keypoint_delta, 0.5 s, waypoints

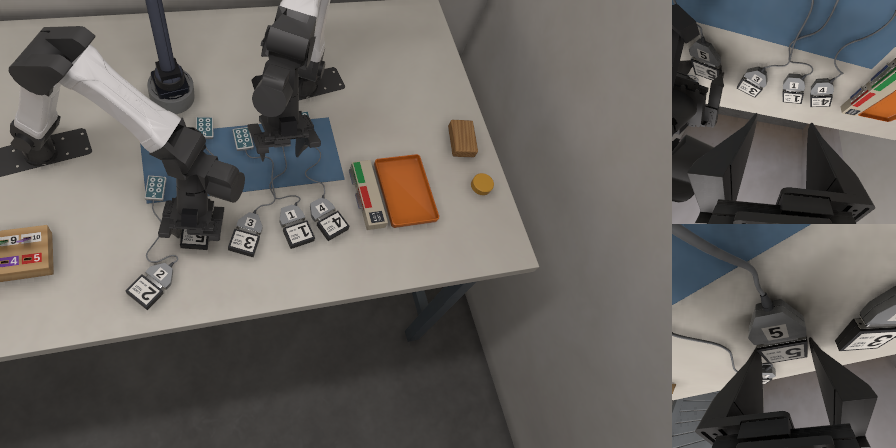R -114 1168 533, 0 88 -48, 100 -1 0, 63. L 44 1028 652, 11 87 -48, 97 1 24, 66. Camera 1984, 13 89 44, 99 -15 0

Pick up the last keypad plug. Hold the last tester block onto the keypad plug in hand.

R497482500496501500505501500 L500500500499501501499500501
